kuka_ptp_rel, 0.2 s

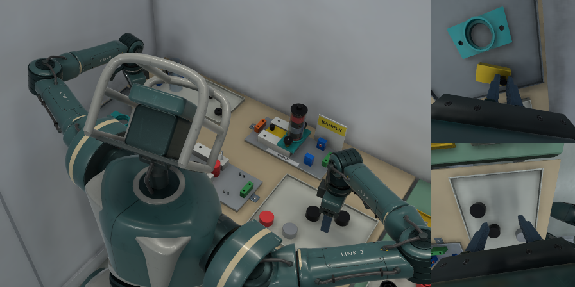R joints 107 48 -112 114 -83 77 -43, 414 -200 80, -1 0 -100, -97 -26 1, 63. L joints 108 81 -120 84 -87 79 -21, 409 546 42, -1 1 -100, 40 92 1, 15. Torso joints 373. Base. Camera -383 -516 1192, 51 46 -72, 68 -74 1

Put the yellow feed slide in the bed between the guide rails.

L: PTP_REL {A1 1.51, A2 0.65, A3 1.33, A4 2.68, A5 -0.63, A6 2.81, A7 3.65}
L: GRIP(7.8)
